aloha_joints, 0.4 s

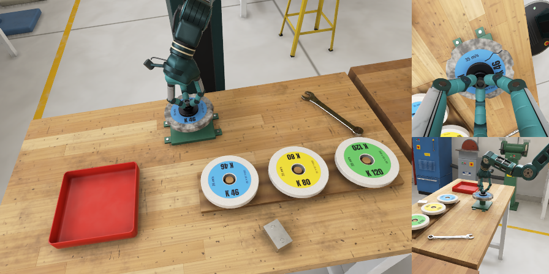R joints 22 28 80 -27 -78 -138, 525 -232 125, -1 0 -100, -41 91 1, 15, tips 0 -16 152, 14 8 152, -13 8 152. Torso joints 842. Base. Camera 1131 -343 697, -62 15 -77, 34 94 -9
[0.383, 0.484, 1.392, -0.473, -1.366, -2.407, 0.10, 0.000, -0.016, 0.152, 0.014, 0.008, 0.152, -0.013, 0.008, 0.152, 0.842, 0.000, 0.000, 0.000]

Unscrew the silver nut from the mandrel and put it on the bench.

[0.453, 0.434, 1.480, -0.133, -1.232, -2.949, 0.14, 0.000, -0.019, 0.152, 0.015, 0.009, 0.152, -0.015, 0.009, 0.152, 0.842, 0.000, 0.000, 0.000]
